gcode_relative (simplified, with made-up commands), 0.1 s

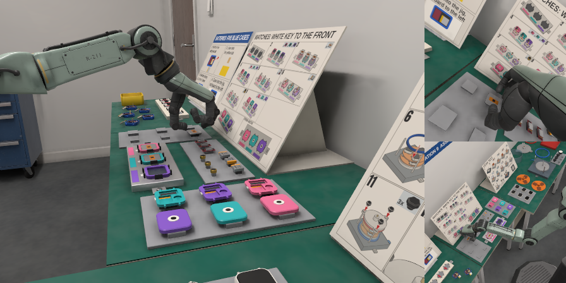R 551 417 820, -4 8 -100, 91 42 -1, 21, tips 23 28 129, 23 84 131, 8 53 90, -13 48 80. Camera 709 -461 1050, -12 95 -28, 99 12 -3

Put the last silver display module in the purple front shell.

G91 G1 X0.0 Y-0.1 Z-2.2 A0.0 B0.0 C0.0 S21.8
